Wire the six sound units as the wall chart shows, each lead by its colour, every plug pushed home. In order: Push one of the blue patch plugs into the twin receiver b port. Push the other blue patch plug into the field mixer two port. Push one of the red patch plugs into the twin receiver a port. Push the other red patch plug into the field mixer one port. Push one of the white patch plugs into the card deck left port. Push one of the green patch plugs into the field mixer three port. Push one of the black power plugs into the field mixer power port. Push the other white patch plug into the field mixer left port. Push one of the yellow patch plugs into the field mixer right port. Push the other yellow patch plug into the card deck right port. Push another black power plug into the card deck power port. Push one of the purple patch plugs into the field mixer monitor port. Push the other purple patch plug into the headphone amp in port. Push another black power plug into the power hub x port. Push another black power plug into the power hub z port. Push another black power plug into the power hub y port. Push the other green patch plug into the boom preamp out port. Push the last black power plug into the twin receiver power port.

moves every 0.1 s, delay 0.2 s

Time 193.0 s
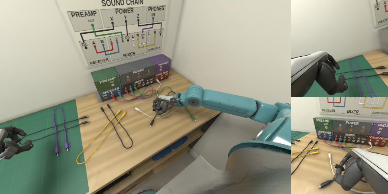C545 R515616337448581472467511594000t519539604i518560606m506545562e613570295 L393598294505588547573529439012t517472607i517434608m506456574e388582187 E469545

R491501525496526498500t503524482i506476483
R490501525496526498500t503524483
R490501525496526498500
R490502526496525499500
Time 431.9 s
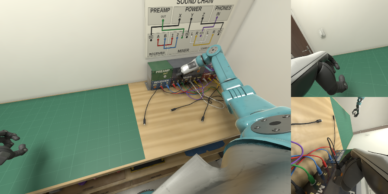C545 R560602400483584551405500469002t519535607i518557608m506546563e589573318 L391598290503588547576529441012t517472607i517434608m506456574e390582183 E467545

Rt502515492i503486491
Rt502517490i504484489
Rt501519488i504483488
Rt501521487i504481487
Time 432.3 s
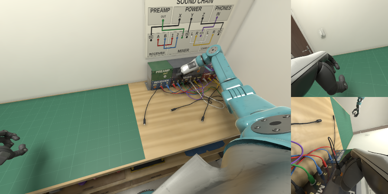C545 R560602401483584551405500469002t520535607i518557608m506546563e589573318 L391598290503588547576529441012t517472607i517434608m506456574e390582183 E467545

Rt500517490i503484490
Rt500513492i503487492m500500499
R500500499t499510494i502490494
R500500498t499511494i502489494
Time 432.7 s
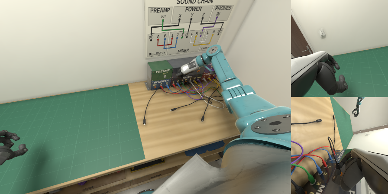C545 R560602401483584552405500470001t520535607i519557608m506546563e589573318 L391598290503588547576529441012t517472607i517434608m506456574e390582183 E467545

R500500497t499510494i502490494
R499501497m500500501
hold
R499501500
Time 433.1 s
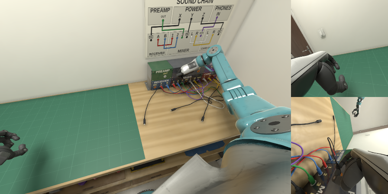C545 R560602400483584552405500470002t520535607i519557608m506546562e590574317 L391598290503588547576529441012t517472607i517434608m506456574e390582183 E467545

R499500501
R499500502
R499500502
R499500502
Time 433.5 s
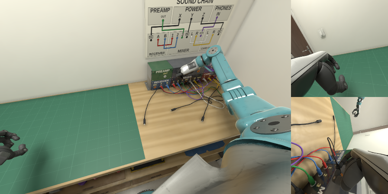C545 R560602400483584552405500470002t520535607i519557608m506546563e590574317 L391598290503588547576529441012t517472607i517434608m506456574e390582183 E467545

R499500502
R499500503
hold
R500500502t500513493i502488493
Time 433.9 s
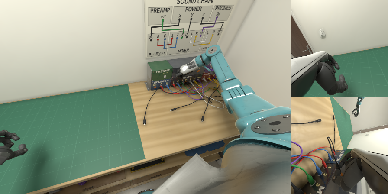C545 R559602401483584551405500469002t520535607i519557608m506546563e589573318 L391598290503588547576529441012t517472607i517434608m506456574e390582183 E467545

R500500502t500515492i502486492
Rt500517490i503484490
Rt501519488i504483488
Rt501521487i504481487
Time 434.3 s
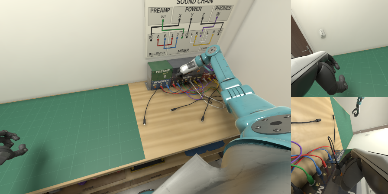C545 R559602401483584551405500469002t520535607i519557608m506546563e588573319 L391598290503588547576529441012t517472607i517434608m506456574e390582183 E467545

Rt501522486i505480486
R500500502500500500500i505480486
Rt501525482i506478483
R501500502500497500500t501528479i506475480
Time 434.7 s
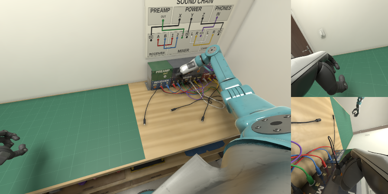C545 R559602401483584551405500469001t521535607i518557608m506546563e588573319 L391598290503588547576529441012t517472607i517434608m506456574e390582183 E467545

R501499503500495500500t501528478i506474479
R501499504500496500500
R500499505500497500500t501528477
R499499506501496500500
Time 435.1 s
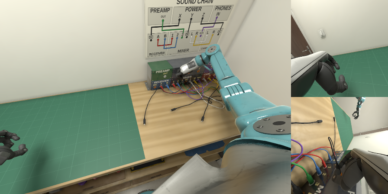C545 R559602401480584550406499465001t521535607i519557608m506546563e587572320 L391598290503588547576529441012t517472607i517434608m506456574e390582183 E467545

R499499506501495500500
R499499507500496500500
R498499508
R498499508
